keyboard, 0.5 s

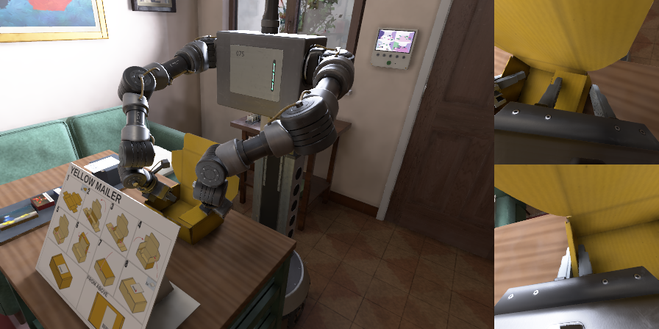R -251 597 883, 38 76 53, 81 0 -59, 9. L -79 551 769, -1 74 67, 80 41 -43, 54. Base. Camera 629, 2 46 89, 100 -4 0

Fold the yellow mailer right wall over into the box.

R> x3 L> a7 f12 w1 k1 e4 l12 x1
